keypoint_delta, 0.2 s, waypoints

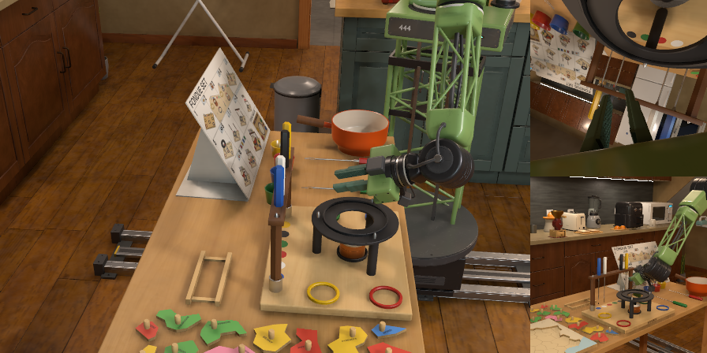R 149 697 1229, -84 38 38, -15 52 -84, 22. Base. Camera 885, 0 49 87, 100 0 0

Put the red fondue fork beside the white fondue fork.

R529520549483492474501507485 B500500500
